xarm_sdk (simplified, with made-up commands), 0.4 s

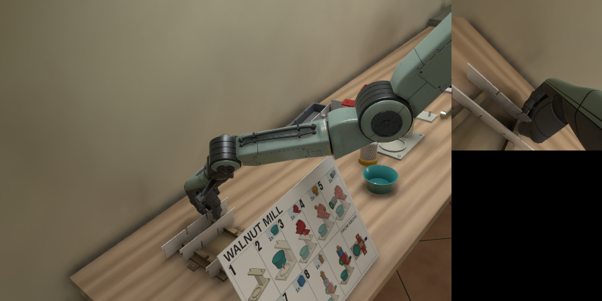R 673 281 890, -8 -17 -98, 100 -7 -7, 15, tips 18 38 148, 27 71 150, 6 72 150, -13 49 80. Base. Camera -20 924 1692, 58 -61 -54, -76 -64 -9
arm.set_servo_cartesian([673.2, 280.6, 890.4, -175.7, 10.0, 87.0])
arm.set_gripper_position(110)
arm.move_thumb(18.5, 37.6, 148.3)
arm.move_index(27.1, 71.3, 149.7)
arm.move_middle(5.7, 71.9, 149.6)
arm.move_ring(-13.2, 48.6, 80.1)
base.move(0.0, 0.0, 0.0)

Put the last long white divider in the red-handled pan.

arm.set_servo_cartesian([673.4, 280.7, 890.2, -175.7, 10.0, 87.0])
arm.set_gripper_position(0)
arm.move_thumb(20.0, 52.5, 146.5)
arm.move_index(27.2, 56.6, 144.3)
arm.move_middle(5.8, 58.7, 143.5)
arm.move_ring(-13.2, 48.7, 80.1)
base.move(0.1, 0.0, 0.0)
